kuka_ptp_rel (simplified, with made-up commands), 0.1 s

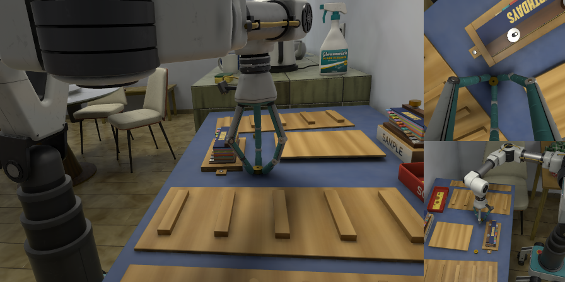R joints 92 17 -88 87 -95 90 -145, 527 57 814, 0 0 -100, 82 58 0, 18, tips 0 -17 199, 12 7 199, -13 8 198. Torso joints 254. Camera 606 -539 1084, -27 91 -32, 96 26 -8

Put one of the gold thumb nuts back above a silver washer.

GRIP(2.9)
